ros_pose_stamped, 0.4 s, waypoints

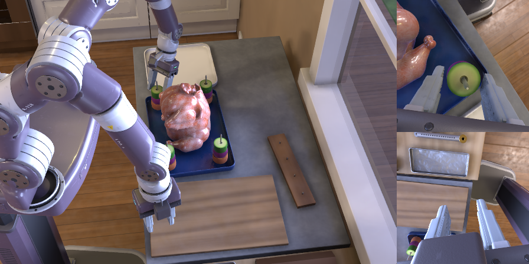R 334 -202 1134, 0 0 -100, -89 -45 0, 40. L 242 464 895, -20 -31 -93, -84 55 0, 53. Base. Camera 465 -837 2195, -4 65 -76, 100 7 0
right_pose: {position: {x: 0.3342, y: -0.2016, z: 1.1341}, orientation: {x: -0.851, y: 0.525, z: -0.002, w: 0.001}}
right_gripper: {position: 0.0400}
left_pose: {position: {x: 0.2416, y: 0.4635, z: 0.8955}, orientation: {x: 0.468, y: -0.864, z: 0.089, w: 0.163}}
left_gripper: {position: 0.0531}
base: {forward: 0.0000, left: 0.0000, turn_left: 0.000}

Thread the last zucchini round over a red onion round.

right_pose: {position: {x: 0.3341, y: -0.2017, z: 1.1341}, orientation: {x: -0.851, y: 0.525, z: -0.002, w: 0.002}}
left_pose: {position: {x: 0.2416, y: 0.4634, z: 0.9127}, orientation: {x: 0.468, y: -0.864, z: 0.089, w: 0.162}}
base: {forward: 0.0000, left: -0.0002, turn_left: 0.000}
